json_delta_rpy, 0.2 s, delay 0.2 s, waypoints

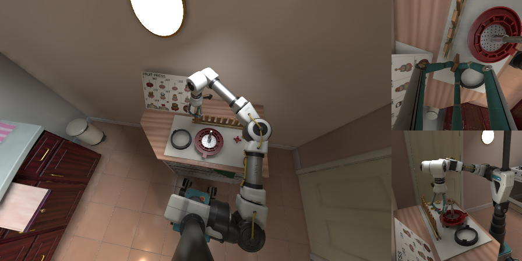R 579 149 191, 1 0 -100, -100 7 -1, 6, tips 0 -15 199, 5 5 197, -5 5 197. Base. Camera 105 16 945, 43 12 -90, 28 -96 0

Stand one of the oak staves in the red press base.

{"arm": {"position": {"x": -90.6, "y": -46.9, "z": 20.0}, "rotation": {"roll": 0.0, "pitch": -0.5, "yaw": -17.3}, "grip": 0.00, "thumb": {"thumb_x": 0.0, "thumb_y": 17.2, "thumb_z": -6.6}, "index": {"index_x": -5.5, "index_y": -13.1, "index_z": -4.6}, "middle": {"middle_x": 5.0, "middle_y": -14.2, "middle_z": -5.0}}, "base": {"forward": 0.0, "left": -0.1, "turn_left": 0.0}}
